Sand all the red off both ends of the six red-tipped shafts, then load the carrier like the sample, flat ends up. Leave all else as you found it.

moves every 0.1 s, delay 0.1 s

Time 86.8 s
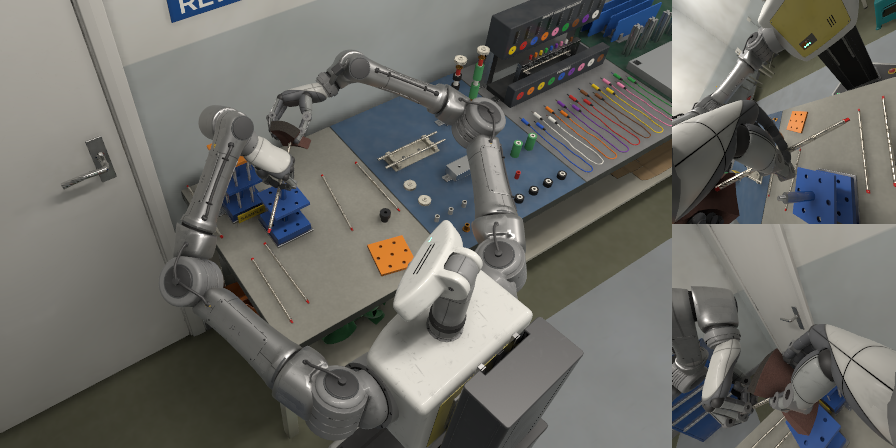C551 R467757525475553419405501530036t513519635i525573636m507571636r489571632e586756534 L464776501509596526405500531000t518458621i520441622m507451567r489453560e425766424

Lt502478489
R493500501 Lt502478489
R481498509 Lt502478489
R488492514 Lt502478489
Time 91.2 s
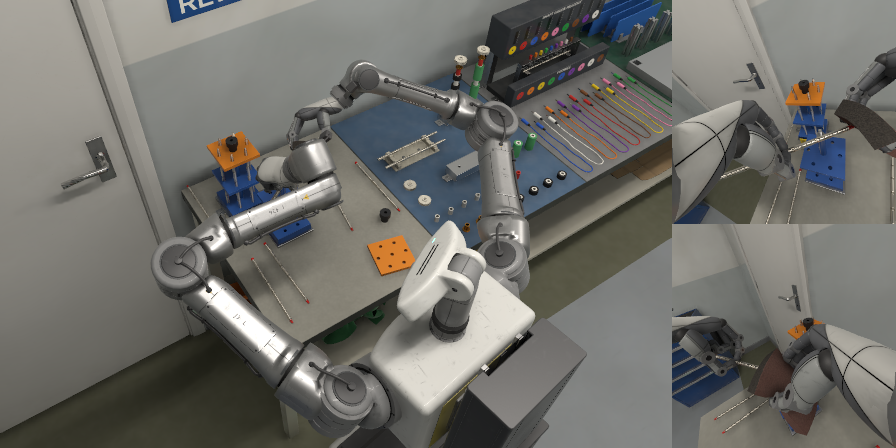C551 R478774529486566426403504522036t513519635i525573636m507571636r489571632e591759535 L465776500508596526595500468000t518458621i520441622m507451567r489453560e424742415

R469501505 Lt502478488
R493499500 Lt502478488
R519497494 Lt501478488
R534497491 Lt501478488
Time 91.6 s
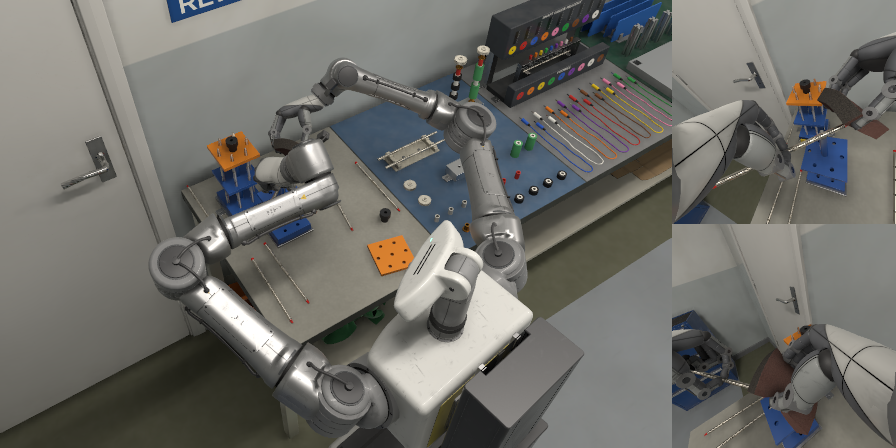C551 R467775531486566426402504522036t513519635i525573636m507571636r489571632e581760535 L464776501509596525595500469000t518458621i520441622m507451567r489453560e424742415

R531497491 Lt501478488
R507499497 Lt501478488
R481500503e476501501 Lt501478488
R466501506e462499500 Lt501478488
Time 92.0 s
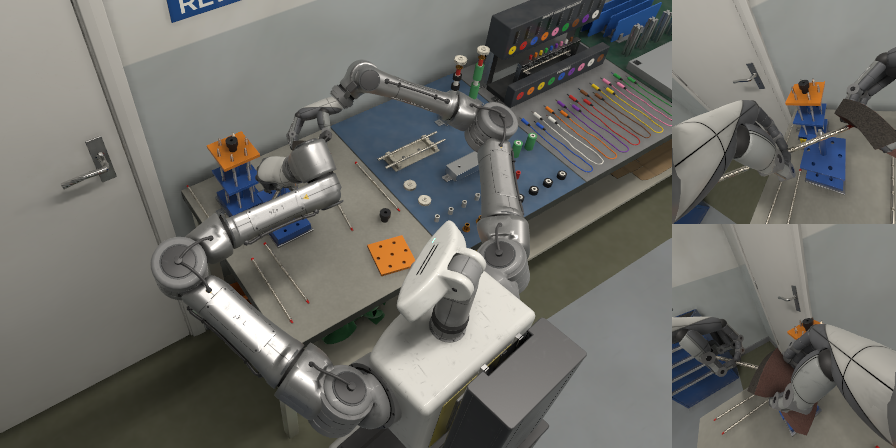C551 R478774529485566426403503523036t513519635i525573636m507571636r489571632e591760535 L465776501508596526595500468000t518458621i520441622m507451567r489453560e424742415

R469501505 Lt501478488
R494499499501502501500 Lt501478489
R520498494502505502500 Lt501478489
R535497490502508503500 L503498498501500500500t501478489
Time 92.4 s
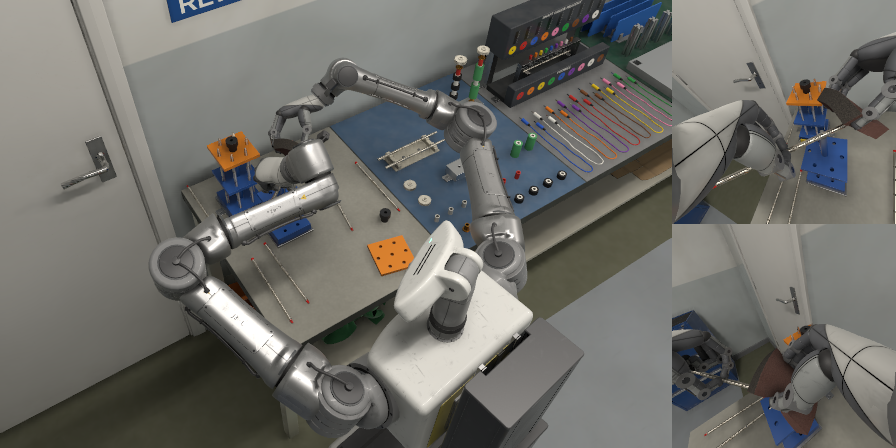C551 R468775531485566427403503523036t513519635i525573636m507571636r489571632e586759535 L464776501509596525595500468000t518458621i520441622m507451567r489453560e424742415

R532498489501509503500 Lt501478488
R509499495501509503500 Lt501478488
R484499504500508503500 Lt501478488
R469499510500506502500 Lt501478488
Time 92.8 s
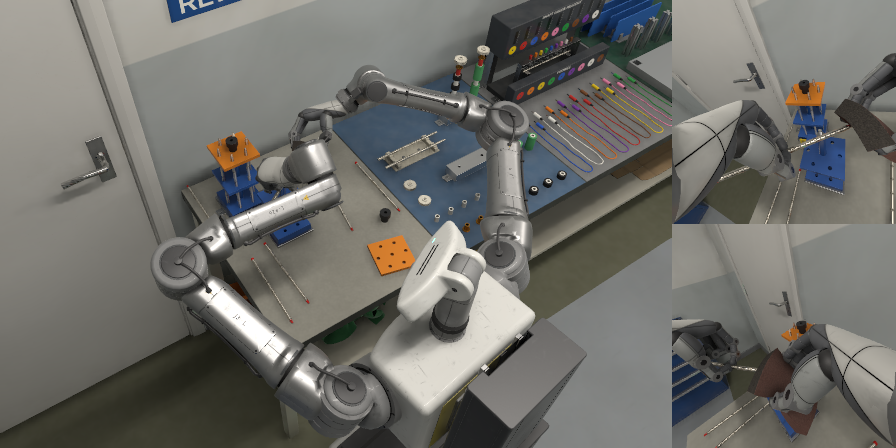C551 R478774528474567430406499534036t513519635i525572636m507571636r489571632e599758534 L465776500508596526595500469000t518458621i520441622m507451567r489453560e424743415

R472499510500504502500 Lt501478489
R494499501e493499501 Lt501478489
R518499491 Lt501478489
R531499485 L502497498t501478488
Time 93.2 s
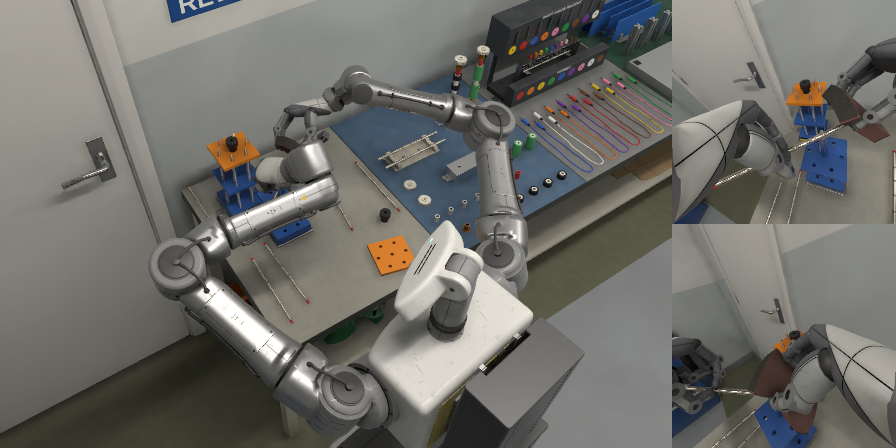C551 R468774532468566432408497539036t513519635i525573636m507571636r489571632e592759535 L464777501509596526595500469000t518458621i520441622m507451567r489453560e424743415

R529500485 Lt501478488
R506499496 Lt501478488
R482499506 Lt501478488
R468499512 Lt501478489
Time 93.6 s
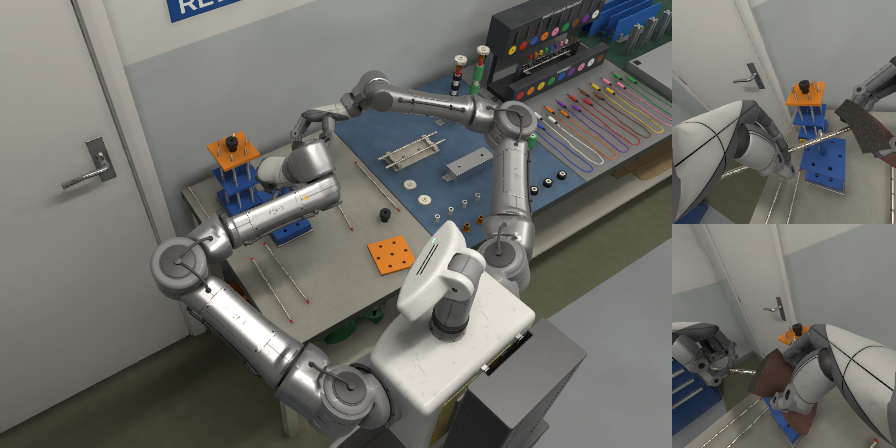C551 R478774528467566432409496540036t513519635i525573636m507571636r489571632e602757533 L465776500508596526595500468000t518458621i520441622m507451567r489453560e424743415

R471499511 Lt501478489
R494498501e489498501 Lt501478489
R518498490 Lt501478488
R532499484 Lt501478488
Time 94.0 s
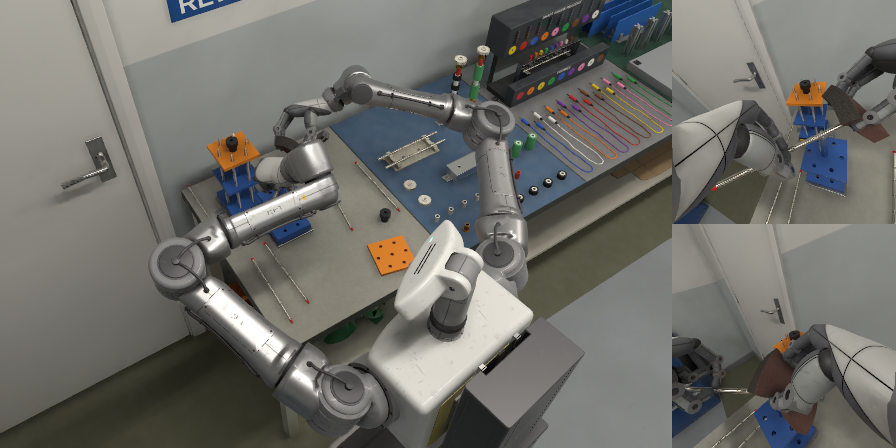C551 R468774532469566432408497539036t513519635i525573636m507571636r489571632e592759535 L463776501509596526595500469000t518458621i519441622m507451567r489453560e424742415

R529500486 Lt501478488
R506499496 Lt501478488
R484498506500499499500 Lt501478488
R483493513500497498500 Lt501478489
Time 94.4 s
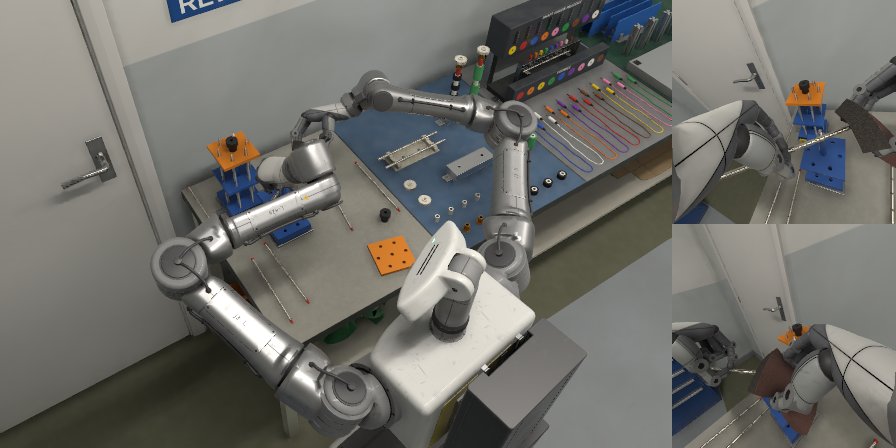C551 R478774528467566432409496540036t513519635i525572636m507571636r489571632e602757533 L465776500508596526595500468000t518458621i520441622m507451567r489453560e424743415

R495487515500495498500 Lt501478489
R504484514500494498500 Lt501478488
R504486510500494498500 Lt501478488
R502492505500496498500 Lt501478488
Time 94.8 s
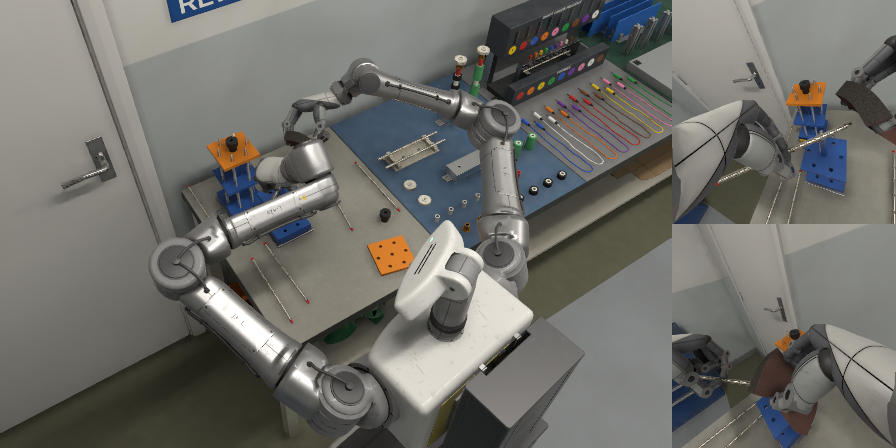C551 R474770534473566430406499534036t513519635i525573636m507571636r489571632e594758534 L464776501509596526595500469000t518458621i520441622m507451567r489453560e424743415

Lt501478488
Lt501478488
Lt501478489
Lt501478489
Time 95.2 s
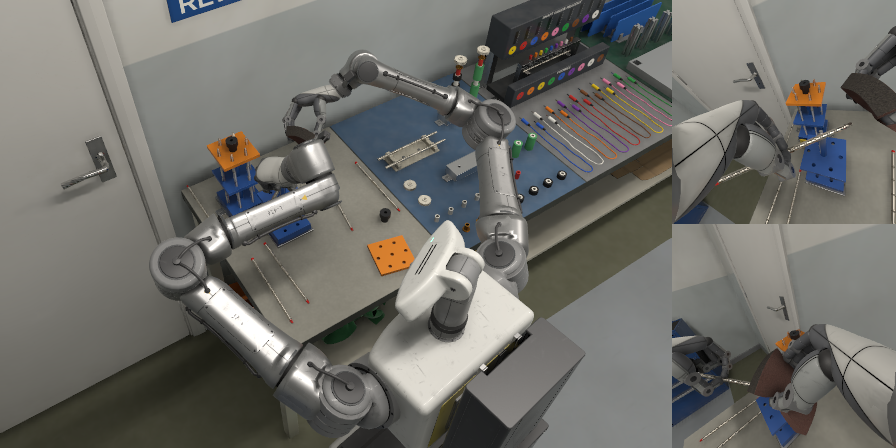C551 R474769536477567429405500531036t513519635i525573636m507571636r489571632e591757535 L464776501509596526595500469000t518458621i520441622m507451567r489453560e424743415

Lt501478488
R499500497499500501500 L500499498500505501500t501478488e499494495
R499503495497500501500 L500499498501513503500t501478488e495488485
R499502495496500501500 L500498498502523506500t501478489
R499497496497500501500 L500498498503532508500t501478489
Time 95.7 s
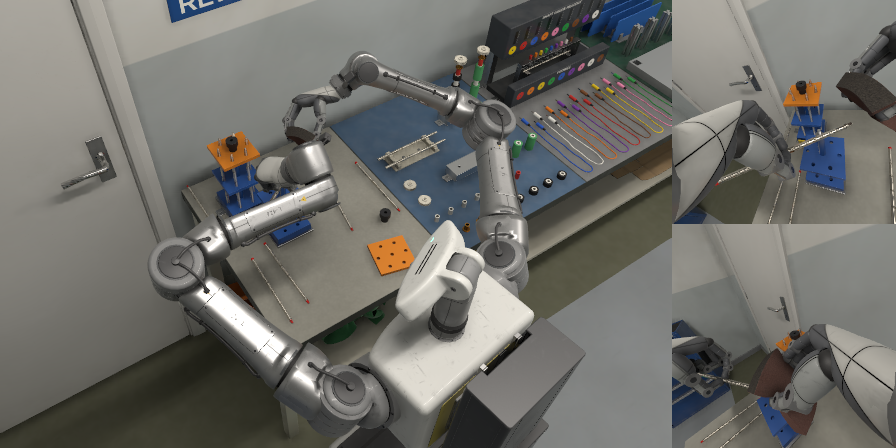C551 R474769535476565428405500531036t513519635i525573636m507571636r489571632e591758535 L464776501509596526592502461000t518458621i520441622m507451567r489453560e423740412

R499492497 L499499498504538510500t501478488
R499490497499500500500 L499499498505542511500t501478488
R499489498499500500500e496495499 L499499498505544511500t501478488
R500489498498500501500 L500499498505544511500t501478489
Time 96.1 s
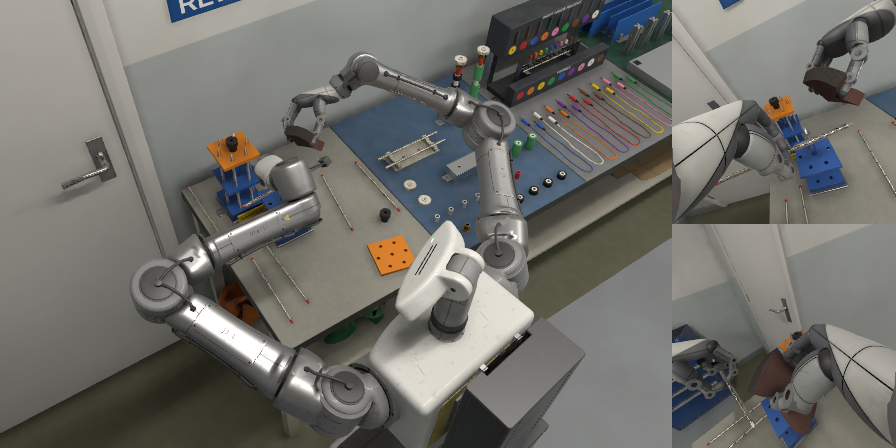C551 R474767534476562426405500531036t513519635i525573636m507571636r489571632e591758535 L464776501508596525555517418000t518458621i520441622m507451567r489453560e414746399

R500489498 L500499498505544511500t501478489
R500489497 L500498498505544511500t501478488
R500489497499500500500 L499498498505544511500t501478488
R500489496 L499498499505544511500t501478488
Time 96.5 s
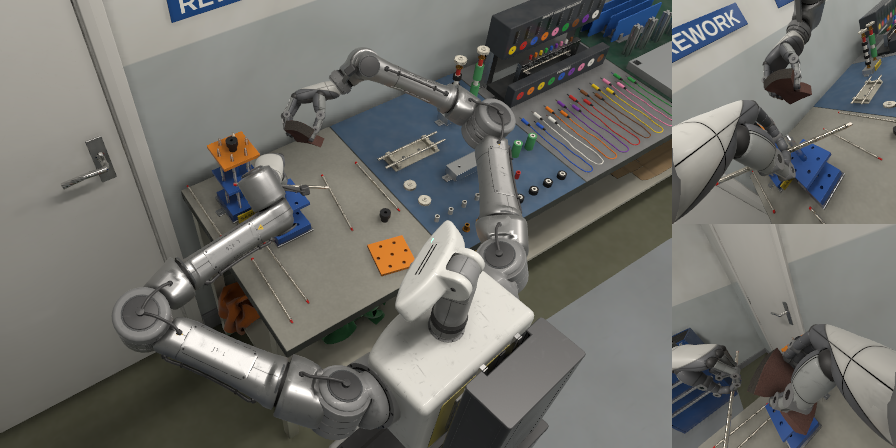C551 R474763534475561425405500531036t513519635i525573636m507571636r489571632e590756534 L464776501508596525494526404000t518458621i520441622m507451567r489453560e410750389

R499490495498500501500 L499498499504544511500t501478489
R499490494 L500498499504544511500t501478489
R499491494498500501500 L501498499504544510500t501478489
R499491493 L502498499504544511500t501478488
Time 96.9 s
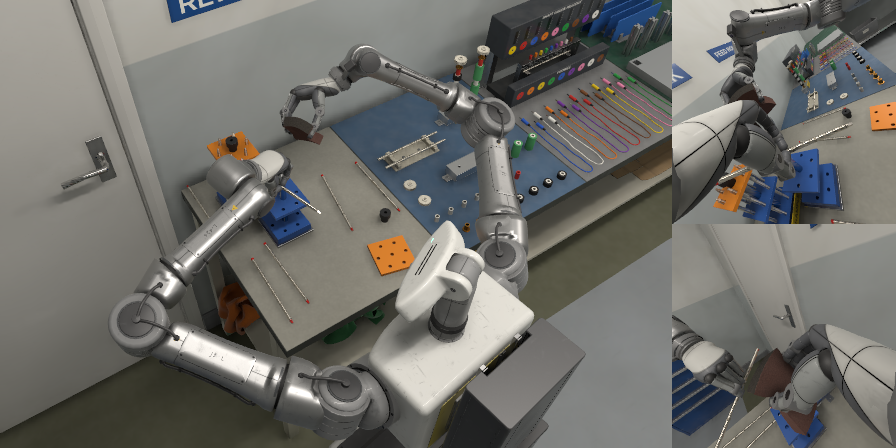C551 R473759532475559423405500531036t513519635i525573636m507571636r489571632e590755534 L464776501508596526436524427000t518458621i520441622m507451567r489453560e410752392

R498492493499499500500 L502498499504545511500t501478488
R499491493499499500500 L502498499504545511500t501478488
R499491493498500501500 L501499498503543511500t501478489
R500491494 L501499498503541511500t501478489
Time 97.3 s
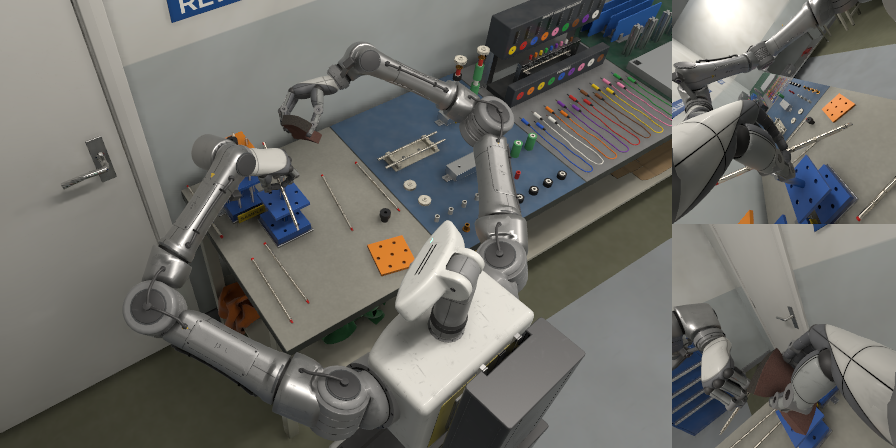C551 R472756530475558422405500530036t513519635i525573636m507571636r489571632e589755534 L464776501508596527405516473000t518458621i520441622m507451567r489453560e414757404

R500493495 L501498498503537510500t501478489e523494535
R500493496499500500500 L501498498502530508500t501478489e521487528
R498498493 L501499498501520506500t501478489
R496505487 Lt501478489
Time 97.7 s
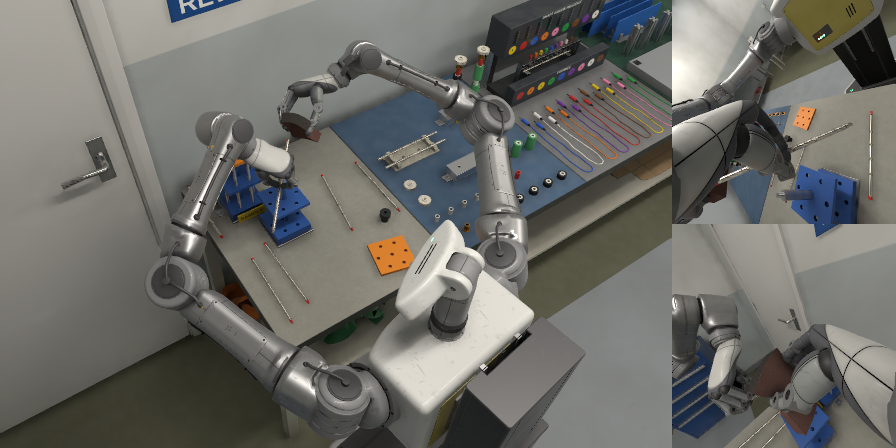C551 R472753529475556421405500531036t513519635i525573636m507571636r489571632e589754534 L464776501509596527403503523000t518458621i520441622m507451567r489453560e421755416

R488509486e491502501 L500499498t501478489
R476508492e479501500 Lt501478489
R482504496 Lt501478489
R504502493 Lt501478488
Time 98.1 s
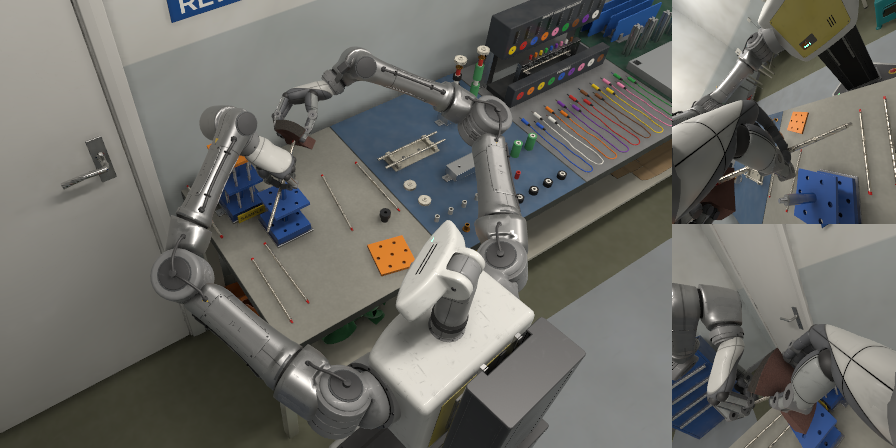C551 R466756525475556421405500531036t513519635i525573636m507571636r489571632e584754534 L464776501509596526405500531000t518458621i520441622m507451567r489453560e423754418

R526499489 Lt501478488
R535498487 Lt501478488
R521498492 Lt501478488
R494499501 Lt500478489
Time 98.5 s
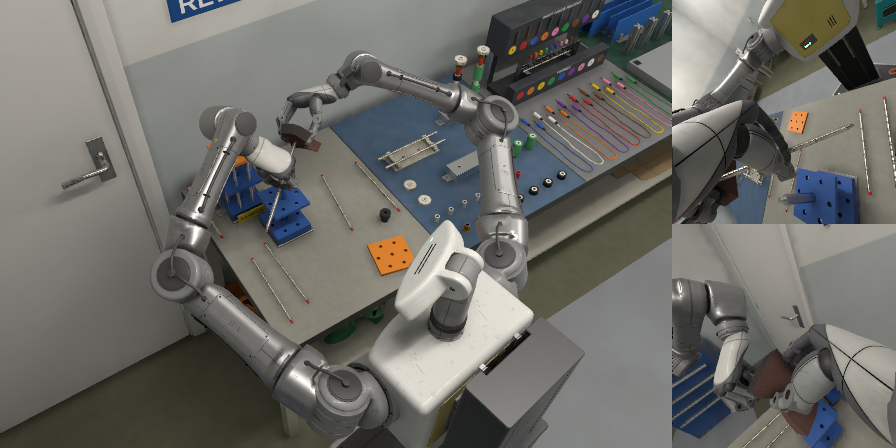C551 R474757522474556421405500531036t513519635i525573636m507571636r489571632e594754534 L464776501509596526405500531000t518458621i520441622m507451567r489453560e423754419

R472500507 L497500499500500500500t500478489
R465501509 Lt500478489
Lt501478489
R507498496 Lt501478489
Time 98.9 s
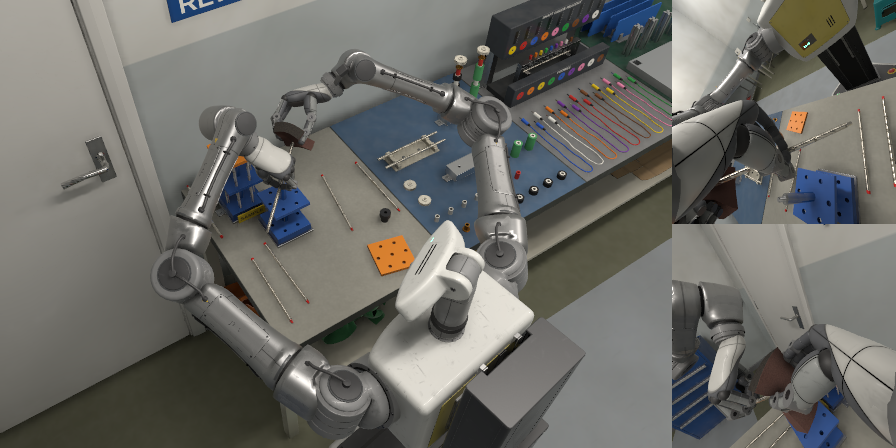C551 R467757525475556421405501530036t513519635i525573636m507571636r489571632e586755534 L464776501509596526405500531000t518458621i520441622m507451567r489453560e423754419

R528497489e526497499 Lt501478488
R535498487e533497498 Lt501478488
R520499492 Lt501478488
R493500501 Lt500478489
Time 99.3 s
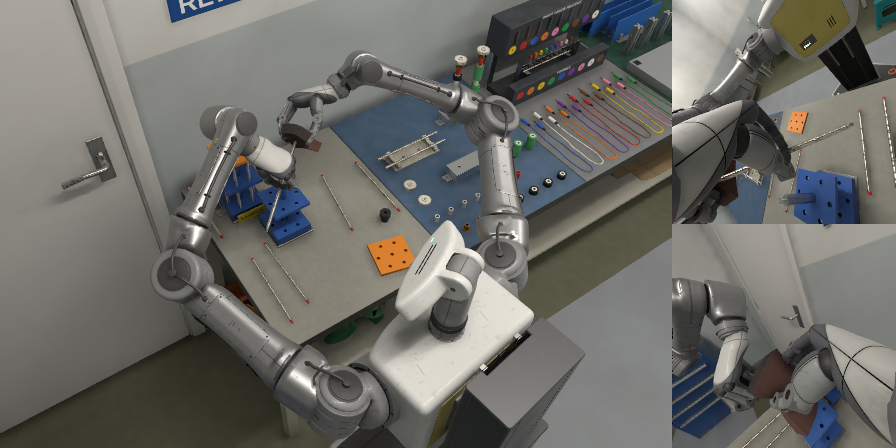C551 R474756522474556421405500531036t513519635i525573636m507571636r489571632e594754534 L465776500509596526405500531000t518458621i520441622m507451567r489453560e423754419

R472500507 Lt500478489
R465500509 Lt500478489
R481499504 Lt500478489
R507499495 Lt500478489
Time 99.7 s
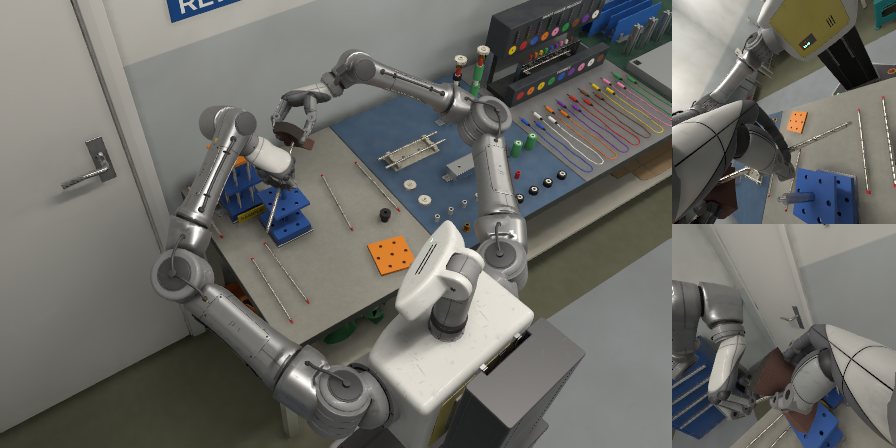C551 R467757525475556421405501530036t513519635i525573636m507571636r489571632e586755534 L464776501509596526405500531000t518458621i520441622m507451567r489453560e423754419

R528498489 Lt500478488
R534498488e532498498 Lt500478489
Lt500478489
R493499501 Lt500478489
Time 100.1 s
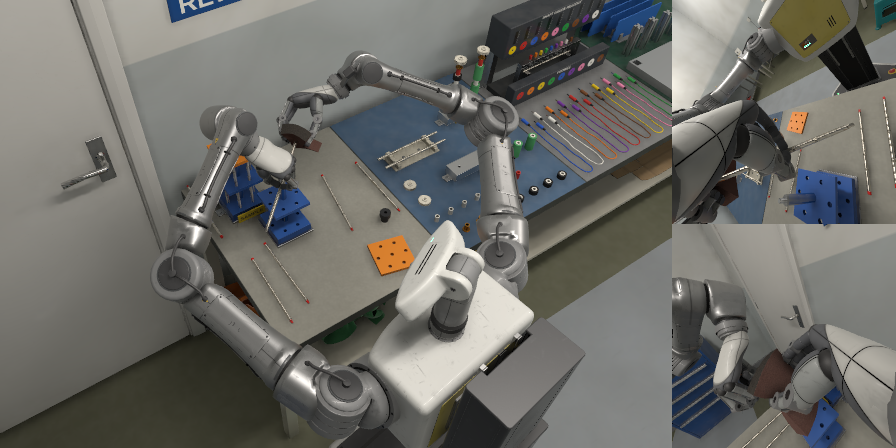C551 R474757522474556421405500531036t513519635i525573636m507571636r489572632e594754534 L464776500509596526405500531000t518458621i520441622m507451567r489453560e423754419

R473500506 Lt500478489
R466500509 Lt500478489
Lt500478489
R507499496 L502498498t500478489i505521485
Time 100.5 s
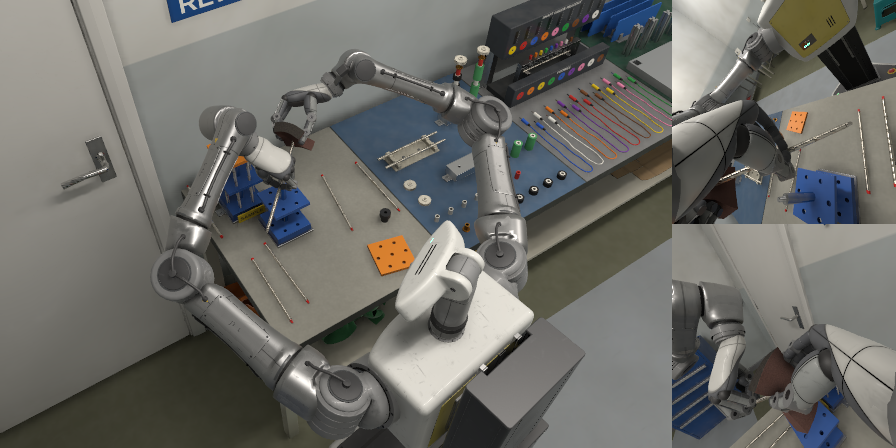C551 R467757525475556421405501530036t513519635i525573636m507571636r489571632e586755534 L464776501509596526405500531000t518458621i520441622m507451567r489453560e423754419

R527498489 Lt500478488
R534498487 Lt500478489
Lt500478489
R493500501e489500501 Lt500478489
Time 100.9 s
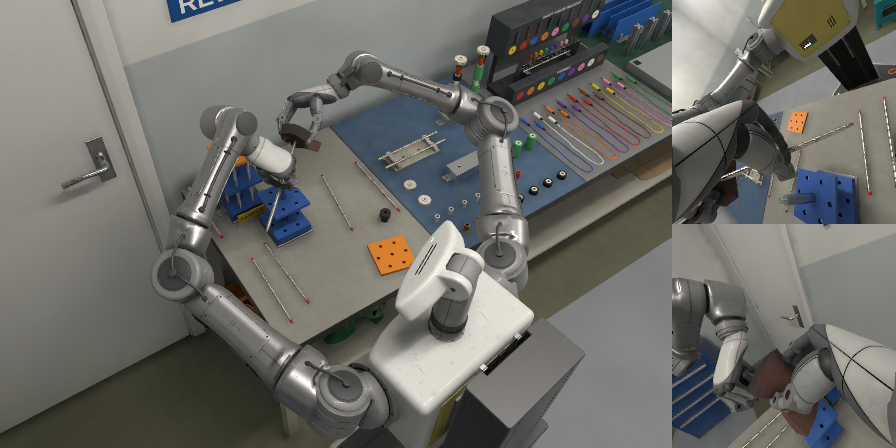C551 R474757522474556421405500531036t513519635i525573636m507571636r489572632e593755534 L465776501509596526405500531000t518458621i520441622m507451567r489453560e423754419

R481498509e477499501 Lt500478489
R489491514 Lt500478489
R502486515 Lt500478489
R508487513 Lt500478489
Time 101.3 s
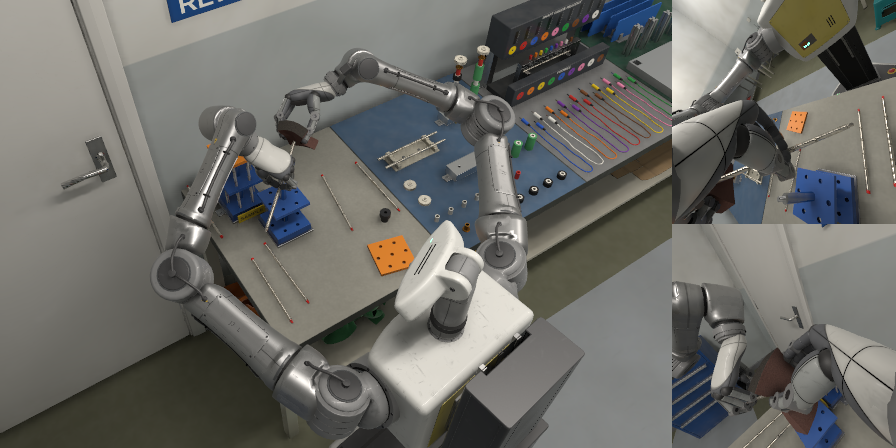C551 R470756526475556421405501531036t513519635i525573636m507571636r489571632e589754534 L463777501509596526405500531000t518458621i520441622m507451567r489453560e423754419

R505491508 Lt500478489
R501496503 Lt500478489
Lt500478489
Lt500478489
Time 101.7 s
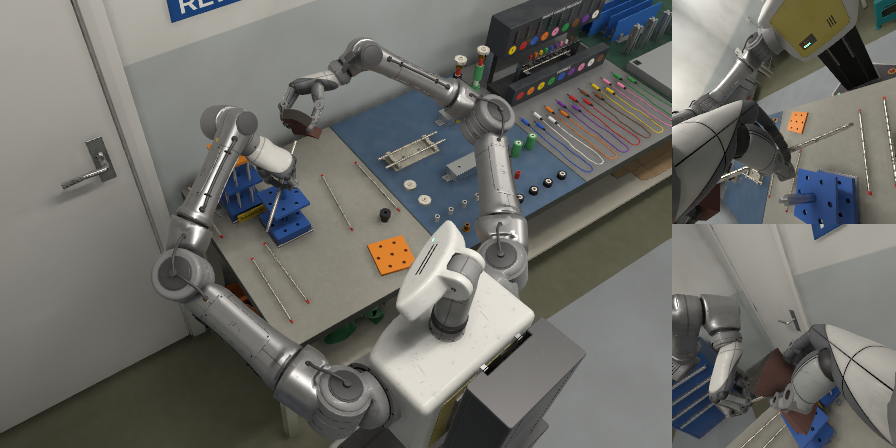C551 R473752530475556421405500531036t513519635i525573636m507571636r489571632e589753534 L464776501509596526405500531000t518458621i520441622m507451567r489453560e423754419

Lt500478489
Lt500478489
R501497498 L501499498500499500500t500478489
R500487498 L503502497499495500500t500478489
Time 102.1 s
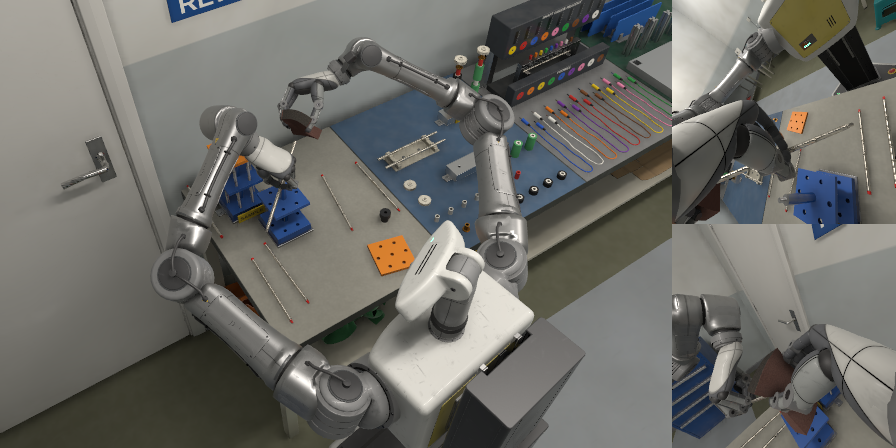C551 R473752530475556421405500531036t513519635i525573636m507571636r489571632e589753534 L464776501509596526405500531000t518458621i520441622m507451567r489453560e423754419

R500475498 L505506495498489501500t500478489
R499468498 L507509493498484501500t500478489
R500470498 L508510493498481500500t500478489e489501484
R500480498 L509511493497480500500t500478489
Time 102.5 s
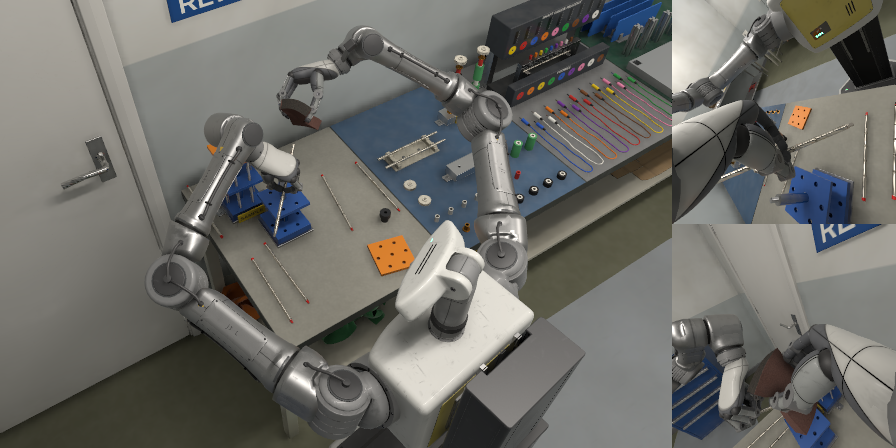C551 R472742530475556421405500531036t513519635i525573636m507571636r489571632e586750533 L466779499503597524401500515000t518458621i520441622m507451567r489453560e421755415

L509511493497480500500t500478489
L509512493497480499500t500478489
L509512493497480499500t500478489
L508511493497480499500t500478489
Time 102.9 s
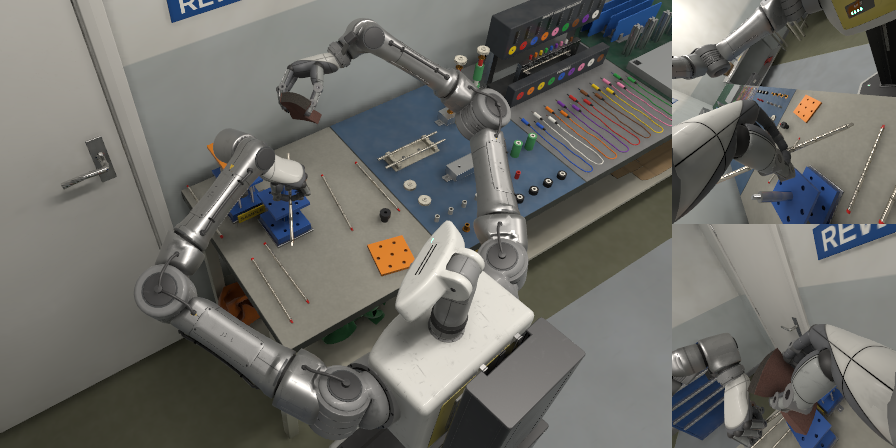C551 R473739530475556421405500531036t513519635i525573636m507571636r489571632e585748532 L470785497497598519401500486000t518458621i520441622m507451567r489453560e417754409

L509511493497480499500t500478489
L509511493497480499500t500478489e495495488
L509511494497480498500t500478489e497493491
L508511494498480498500t500478489
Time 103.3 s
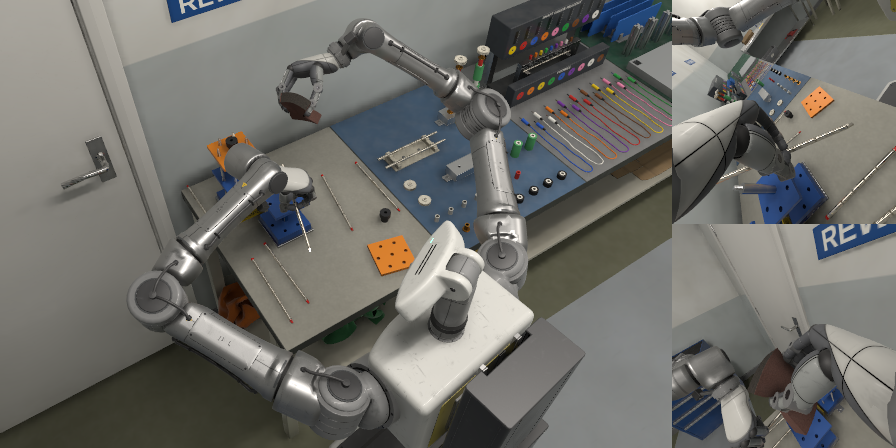C551 R472739530475556421405500531036t513519635i525573636m507571636r489571632e585748533 L473790495493599513409499459000t518458621i520441622m507451567r489453560e414753403

L508512494498480498500t500478489
L508512493498480498500t500478489
L509511493497480498500t500478489
L509511493497480497500t500478489
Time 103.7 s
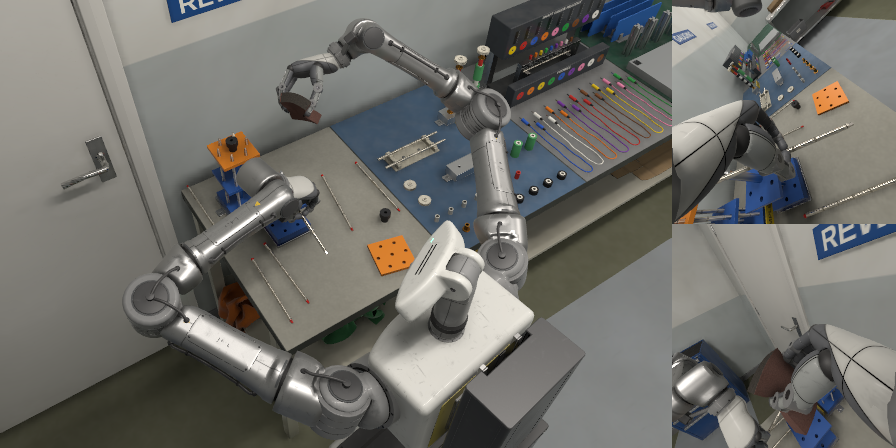C551 R472739530475556421405500531036t513519635i525573636m507571636r489571632e585748533 L476795492493599508424500435000t518458621i520441622m507451567r489453560e413750400

L508511493498480497500t500478489
L508512493499480497500t500478489
L508512493498480497500t500478489
L508512494498480497500t500478489
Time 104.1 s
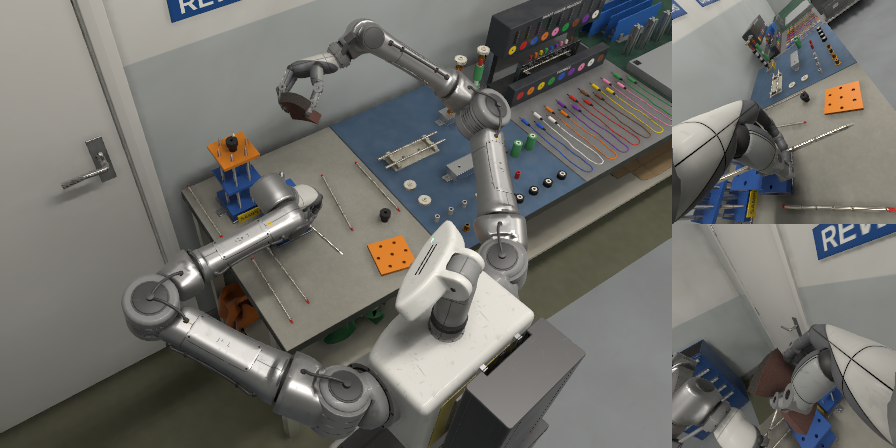C551 R472739530475556421405500531036t513519635i525573636m507571636r489571632e585748533 L480801490496600502449500414000t518458621i520441622m507451567r489453560e413750399

L508512494499480497500t500478489
L508512493499480497500t500478489
L508511493499480497500t500478489
L508511493499480497500t500478489
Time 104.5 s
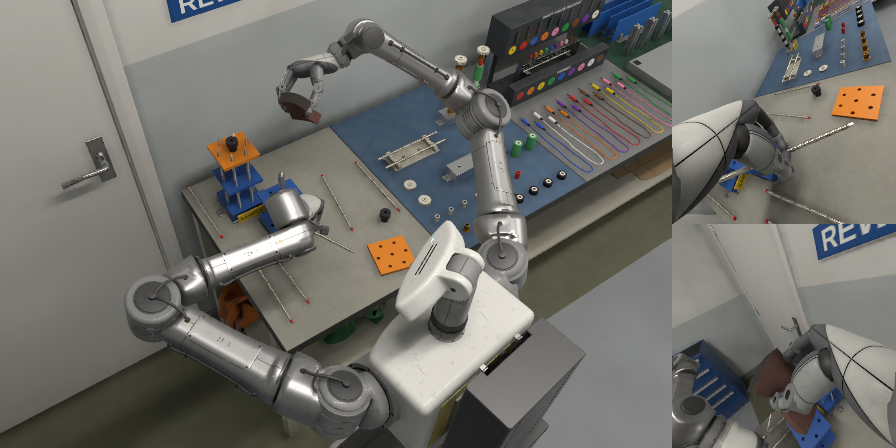C551 R472739530475556421405500531036t513519635i525573636m507571636r489571632e585748533 L483805488500600500472500404000t518458621i520441622m507451567r489453560e413753400

L508512493500480497500t500478489e502511509
L508512493500480496500t500478489e504509510
L508512493500480496500t500478489e504510511
L508512493500480497500t500478489e504513513
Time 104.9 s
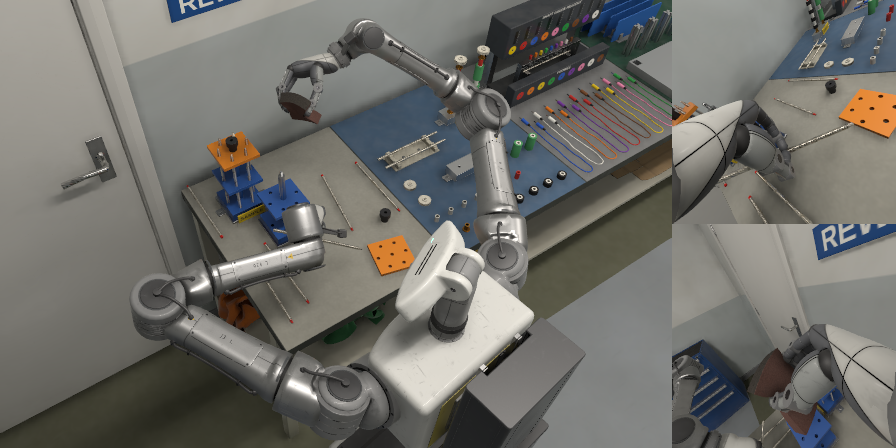C551 R472739530475556421405500531036t513519635i525573636m507571636r489571632e585748533 L486810486505600500500500400000t518458621i520441622m507451567r489453560e413757403

L508512492500480497500t500478489
L508512492500480497500t500478489
L508511493501480497500t500478489
L508512493501480497500t500478489
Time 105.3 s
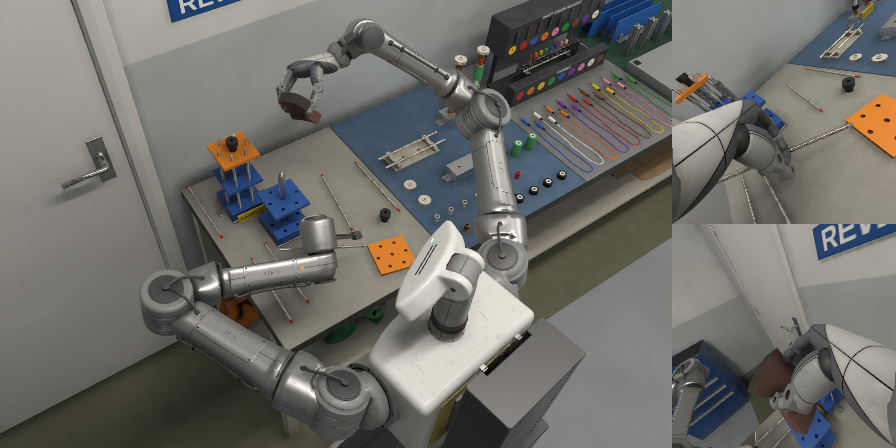C551 R472739530475556421405500531036t513519635i525573636m507571636r489571632e585748533 L490816483510599503532500405000t518458621i520441622m507451567r489453560e416764411

L508512492501481497500t499478489
L508512492501481497500t499478489
L508511493502480497500t499478489
L509512492502480498500t499478489
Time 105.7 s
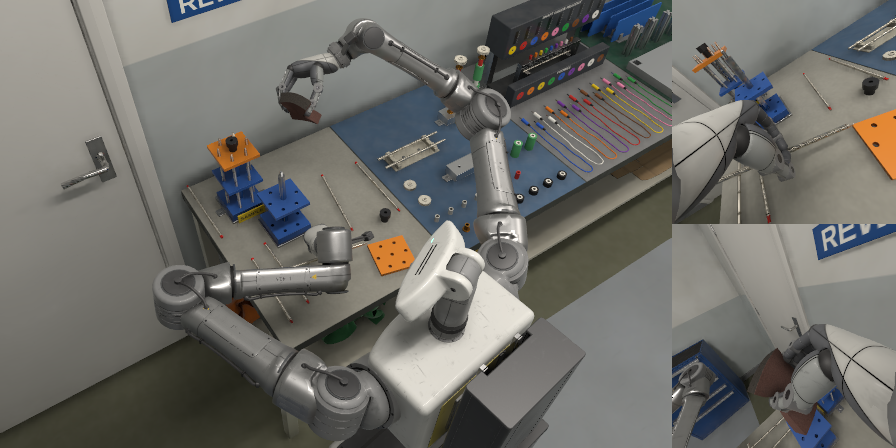C551 R472739530475556421405500531036t513519635i525573636m507571636r489571632e585748533 L493821481513599507554499416000t518458621i520441622m507451567r489453560e419768416

L509512492502480498500t499478489e515512521
L509512492502480498500t499478489e516505521
L508512492502480498500t499478489e516496520
L508513492502480498500t499478489e517494520
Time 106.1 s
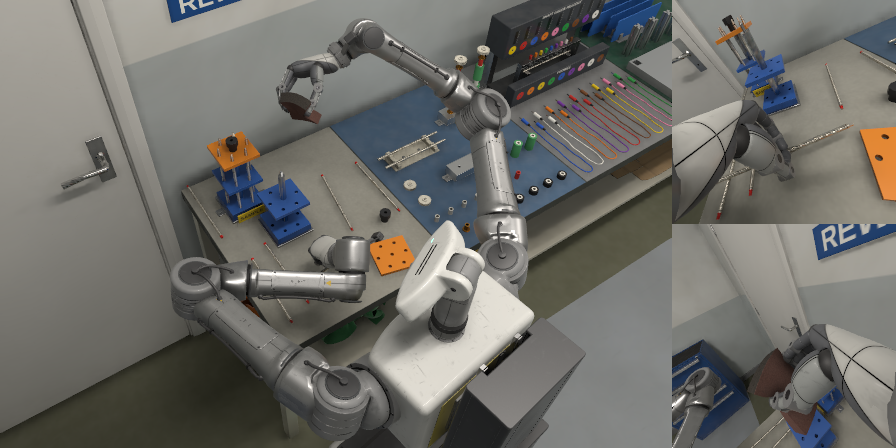C551 R473740530475556421405500531036t513519635i525573636m507571636r489571632e585748533 L497826478513598514575500434000t518458621i520441622m507451567r489453560e425773424

L508515493503481498500t499478489e519494519
Re497499500 L506522494502485499500t499478489e516504516
L504529496501491500500t499478489e512516511
L502527497500496500500t499478489e506519505
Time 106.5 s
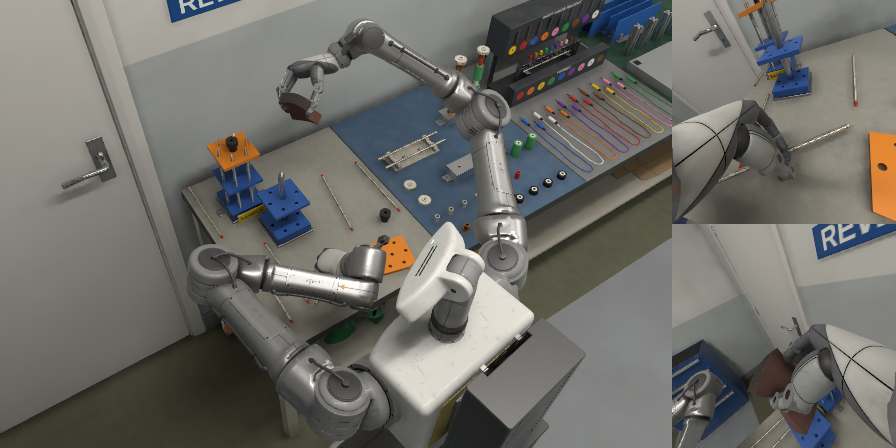C551 R473739530475556421405500531036t513519635i525573636m507571636r489571632e585748532 L499834477511597520589500454000t518458621i520441622m507451567r489453560e433772432

R500500497 L501522497t499478489
L499511499t499478489
L500503499t499478489i505521484
L500502499500500500500t499478489i505521485
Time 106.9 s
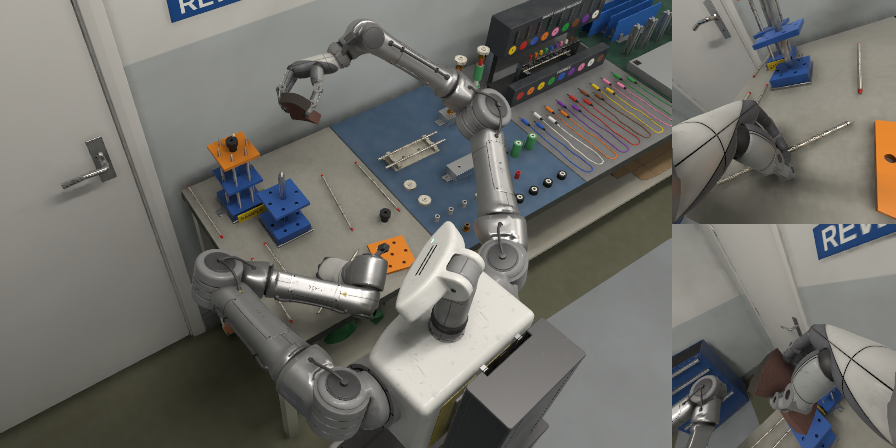C551 R473739530475556421405500531036t513519635i525573636m507571636r489571632e585747532 L500841476511597521590500455000t518458620i520441621m507451567r489453560e434778433

Lt499478489
Lt499478489
Lt499478490
Lt499489496i502511494
Lt500500499i500501500
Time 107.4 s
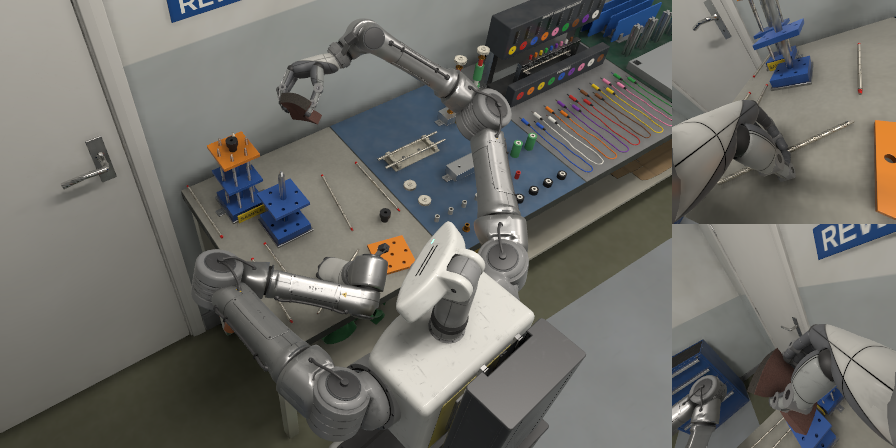C551 R473739530475556421405500531036t513519635i525573636m507571636r489571632e585747532 L500841476511597521590500456000t518458620i520441621m507451567r489453560e434778433

Lt500501500i500499500
hold
Lt500501500i500498500
hold
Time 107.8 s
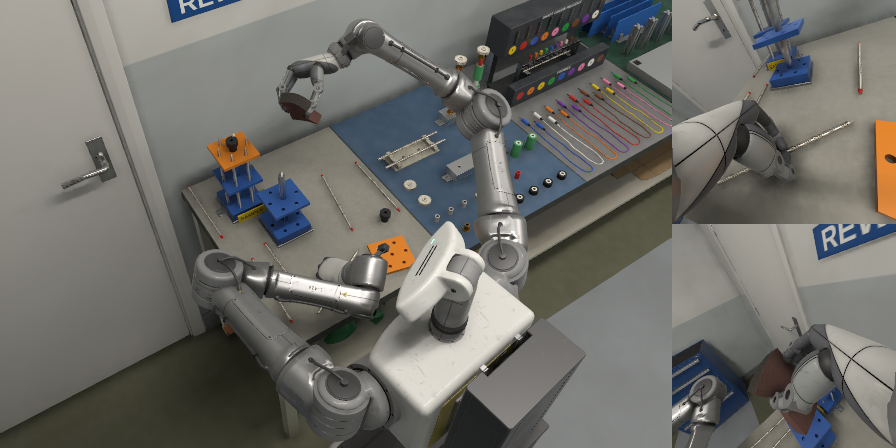C551 R473739530475556421405500531036t513519635i525573636m507571636r489571632e585747532 L500841476510597521590500456000t518459620i520440621m507451567r489453560e434778433

Lt499505501i499496501
Li499495501
Lt499506501i499495501
Li499495501
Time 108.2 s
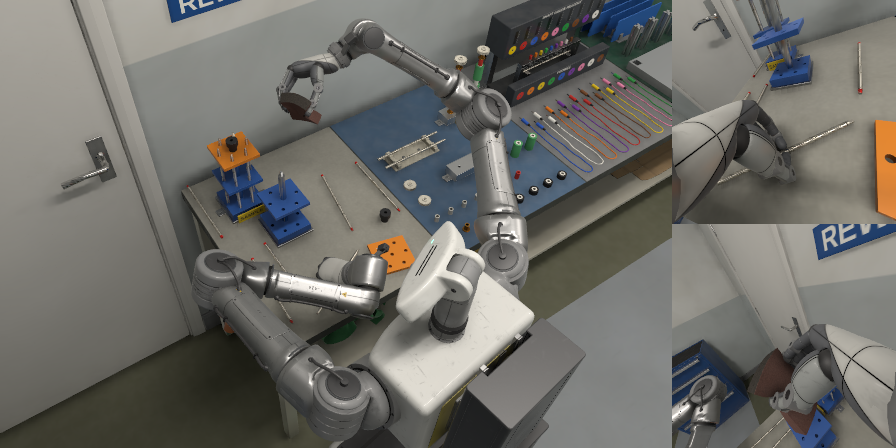C551 R473739530475556421405500531036t513519635i525573636m507571636r489571632e585747532 L500841476510597521590500456001t518461620i519438621m507451567r489453560e434778433

Lt499505501
Lt499504502
hold
Li499497503m499502513r500503511
Lt499500501i500501501m499502510r500503509
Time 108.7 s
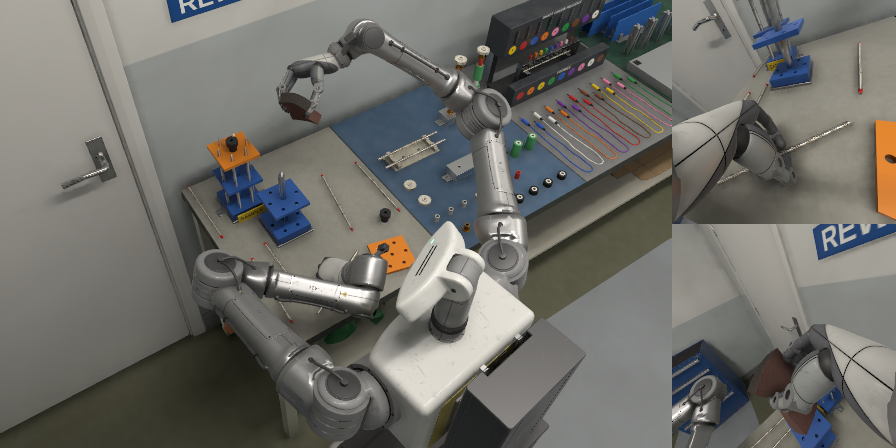C551 R473739530475556421405500531036t513519635i525573636m507571636r489571632e585747532 L500841476511597521590500456005t518464620i519435621m507451568r489453560e434778433

L498494499500501500500t500496500i501504500m500501504r500501504
L494480502500503500500t500496500m500500497r500500497
L483470509500507500500t499504502i499496502m500500502r500500504
L469470516500514500500m500501504e469469466
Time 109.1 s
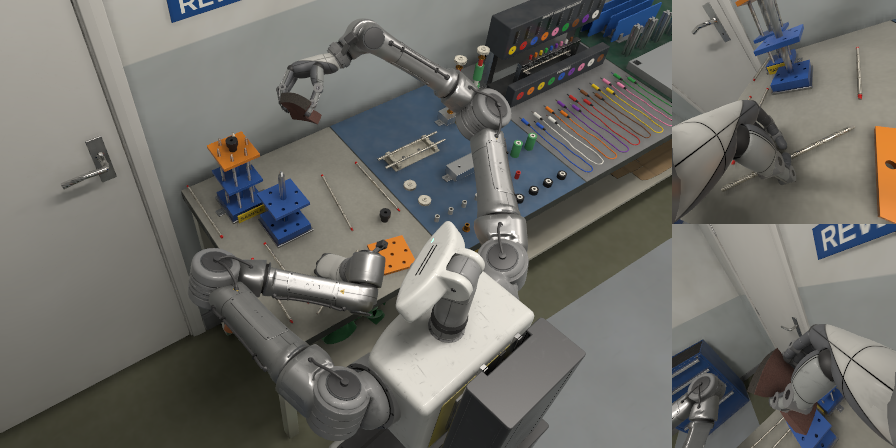C551 R473740530475556421405500531036t513519635i525573636m507571636r489571632e585747532 L498836477511597521588500453000t518461620i520438621m507453574r489456565e433776432

L460477520500518500500m500501504r500500505e461472455
L469484515501515500500m500500502
L486493506m500499502
hold
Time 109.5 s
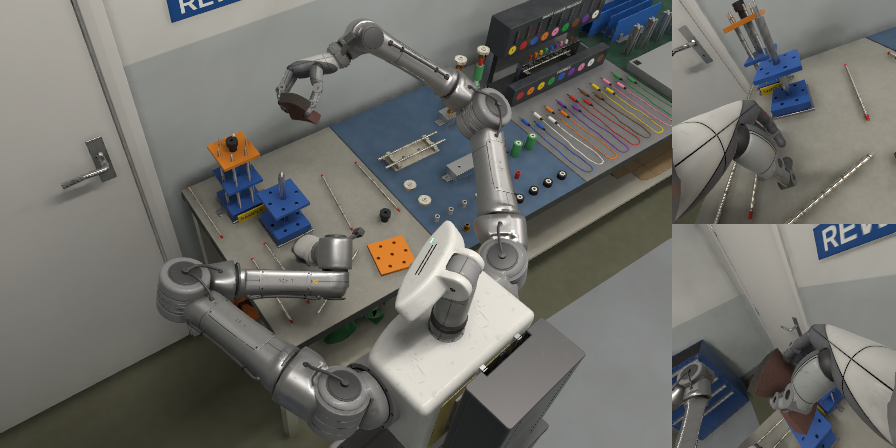C551 R472739530475556421405500531036t513519635i525573636m507571636r489571632e585747532 L485829484515597518577500436008t517467622i518432624m507454579r489456571e421765418

L501499499500500500500
hold
hold
L491495503501505500500
